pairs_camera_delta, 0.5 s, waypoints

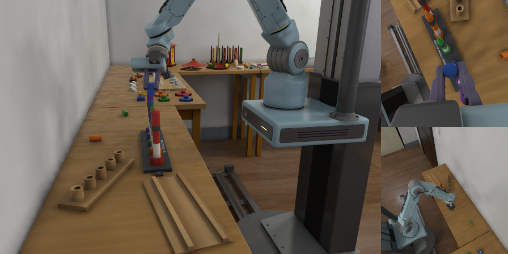R -108 -124 982, -5 94 -34, -100 -2 8, 20. Base. Camera 361, 0 -95 -30

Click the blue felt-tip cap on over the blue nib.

position x=-1 y=+8 z=+2 rotation rx=-0.7 ry=+0.0 rz=+0.2 grip=-20 | base forward=+0 left=+0 turn_left=+0.0
